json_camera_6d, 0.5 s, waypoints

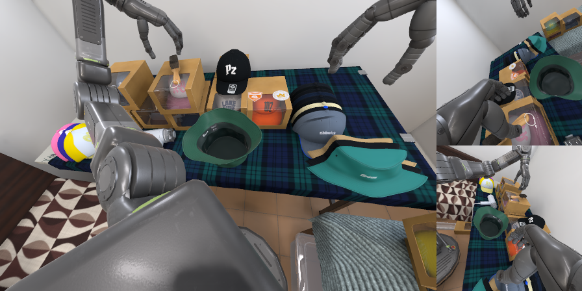R 261 -137 275, 2 68 73, -76 -47 46, 70, tips 15 4 124, 21 89 126, 4 89 126, -13 89 122, -27 92 108. L -171 -302 488, 13 58 80, -99 16 4, 70, tips 15 -4 124, 21 -89 125, 4 -90 125, -13 -90 122, -27 -91 108. Camera 556, -13 -58 -81
{"right": {"position": [0.261, -0.137, 0.275], "rotation": [-0.654, 0.560, -0.508, -0.756, -0.468, 0.458], "gripper": 0.070, "thumb": [0.015, 0.004, 0.124], "index": [0.021, 0.089, 0.126], "middle": [0.004, 0.089, 0.126], "ring": [-0.013, 0.089, 0.122], "little": [-0.027, 0.092, 0.108]}, "left": {"position": [-0.171, -0.302, 0.488], "rotation": [0.111, 0.797, -0.594, -0.986, 0.164, 0.035], "gripper": 0.070, "thumb": [0.015, -0.004, 0.124], "index": [0.021, -0.089, 0.125], "middle": [0.004, -0.090, 0.125], "ring": [-0.013, -0.090, 0.122], "little": [-0.027, -0.091, 0.108]}}

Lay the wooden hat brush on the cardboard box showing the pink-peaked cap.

{"done": true}
